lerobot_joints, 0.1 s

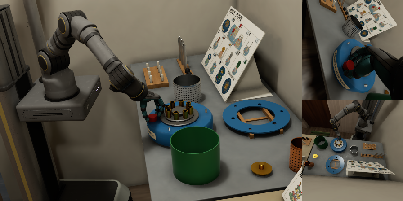R joints 36 42 -10 77 47 70 -111, 480 -251 76, 1 -1 -100, 68 73 0, 34, tips 12 16 105, 21 63 105, 5 62 105. Torso joints 486. Base. Camera 693 -1377 734, -16 87 -46, 99 13 -10
{"j1.pos": 36.4, "j2.pos": 42.0, "j3.pos": -10.1, "j4.pos": 76.5, "j5.pos": 47.4, "j6.pos": 70.0, "j7.pos": -111.4, "grip.pos": 42, "thumb_x.pos": 12.2, "thumb_y.pos": 15.8, "thumb_z.pos": 104.7, "index_x.pos": 20.5, "index_y.pos": 63.2, "index_z.pos": 105.3, "middle_x.pos": 4.8, "middle_y.pos": 61.7, "middle_z.pos": 104.8, "t1.pos": 486.5, "forward.pos": 0.0, "left.pos": 0.0, "turn_left.pos": 0.0}

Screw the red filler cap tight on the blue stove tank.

{"j1.pos": 37.9, "j2.pos": 49.0, "j3.pos": -8.1, "j4.pos": 64.8, "j5.pos": 42.2, "j6.pos": 81.7, "j7.pos": -118.3, "grip.pos": 30, "thumb_x.pos": 13.2, "thumb_y.pos": 21.8, "thumb_z.pos": 104.7, "index_x.pos": 19.5, "index_y.pos": 58.1, "index_z.pos": 105.3, "middle_x.pos": 5.7, "middle_y.pos": 58.1, "middle_z.pos": 105.8, "t1.pos": 486.5, "forward.pos": 0.0, "left.pos": 0.1, "turn_left.pos": 0.0}
